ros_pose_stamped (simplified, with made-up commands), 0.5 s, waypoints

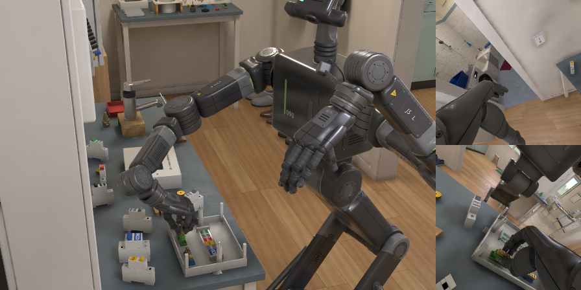R 445 -32 45, -9 2 -100, -96 26 9, 3, tips 15 37 123, 23 55 125, 5 56 124, -10 43 56, -22 41 51. L 410 445 446, 0 0 -100, -100 0 0, 96, tips 15 12 123, 21 -106 124, 4 -106 125, -13 -107 122, -28 -104 102. Base. Camera 1054 1177 991, -46 -77 -45, -86 51 1
right_pose: {position: {x: 0.4448, y: -0.0321, z: 0.0454}, orientation: {x: 0.606, y: -0.794, z: -0.034, w: 0.032}}
right_gripper: {position: 0.0034}
right_thumb: {thumb_x: 0.0153, thumb_y: 0.0373, thumb_z: 0.1230}
right_index: {index_x: 0.0228, index_y: 0.0554, index_z: 0.1251}
right_middle: {middle_x: 0.0055, middle_y: 0.0559, middle_z: 0.1243}
right_ring: {ring_x: -0.0100, ring_y: 0.0434, ring_z: 0.0555}
right_little: {little_x: -0.0218, little_y: 0.0414, little_z: 0.0508}
left_pose: {position: {x: 0.4096, y: 0.4450, z: 0.4463}, orientation: {x: 0.707, y: -0.707, z: 0.000, w: 0.003}}
left_gripper: {position: 0.0960}
left_thumb: {thumb_x: 0.0150, thumb_y: 0.0120, thumb_z: 0.1231}
left_index: {index_x: 0.0211, index_y: -0.1057, index_z: 0.1242}
left_middle: {middle_x: 0.0040, middle_y: -0.1062, middle_z: 0.1253}
left_ring: {ring_x: -0.0125, ring_y: -0.1069, ring_z: 0.1215}
left_little: {little_x: -0.0281, little_y: -0.1044, little_z: 0.1022}
base: {forward: 0.0000, left: 0.0000, turn_left: 0.000}

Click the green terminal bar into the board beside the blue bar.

right_pose: {position: {x: 0.4454, y: -0.0328, z: 0.0353}, orientation: {x: 0.610, y: -0.791, z: -0.040, w: 0.025}}
right_gripper: {position: 0.0000}
right_thumb: {thumb_x: 0.0183, thumb_y: 0.0589, thumb_z: 0.1140}
right_index: {index_x: 0.0203, index_y: 0.0414, index_z: 0.1191}
right_middle: {middle_x: 0.0052, middle_y: 0.0457, middle_z: 0.1189}
right_ring: {ring_x: -0.0104, ring_y: 0.0428, ring_z: 0.0556}
right_little: {little_x: -0.0214, little_y: 0.0414, little_z: 0.0508}
left_pose: {position: {x: 0.4097, y: 0.4452, z: 0.4462}, orientation: {x: 0.707, y: -0.707, z: 0.000, w: 0.003}}
base: {forward: 0.0001, left: -0.0001, turn_left: 0.000}
